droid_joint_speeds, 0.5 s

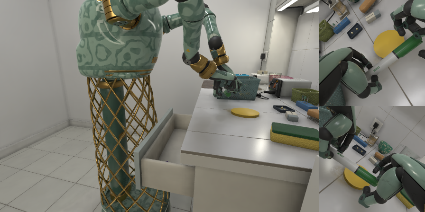R joints 98 25 40 118 3 58 -39, 425 -57 823, 22 26 -94, 96 8 25, 22, tips 13 15 91, 13 63 91, 5 36 62. L joints 110 5 39 95 82 37 -76, 415 31 817, -28 -15 -95, -95 -11 29, 4, tips 14 -26 90, 16 -49 91, 6 -38 53. Torso joints 664. Camera 359 -691 957, -28 92 -28, 96 29 -1

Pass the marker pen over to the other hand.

[0.00, 0.00, 0.00, 0.00, 0.00, 0.00, 0.00, 0.84, 0.002, 0.008, 0.000, 0.003, -0.016, 0.000, 0.000, 0.000, 0.000, 0.00, 0.00, 0.00, 0.00, 0.00, 0.00, 0.00, 1.00, 0.000, 0.000, 0.000, 0.000, 0.000, 0.000, 0.000, 0.000, 0.000, 0.000]
